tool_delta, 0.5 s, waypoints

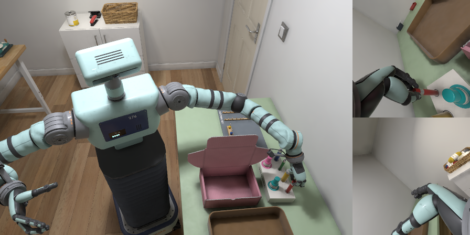R -319 535 231, 99 -10 10, 10 2 -99, 81, tips 13 -10 103, 18 89 104, 3 90 105. L 473 866 465, 20 97 12, -30 -5 95, 7, tips 14 -27 105, 21 -46 105, 6 -47 107. Base. Camera 1804, -1 72 70, 100 2 0

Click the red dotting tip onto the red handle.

R500500499500500500500 L489503451500500500516t500510500i500488500m500486499 B500500500
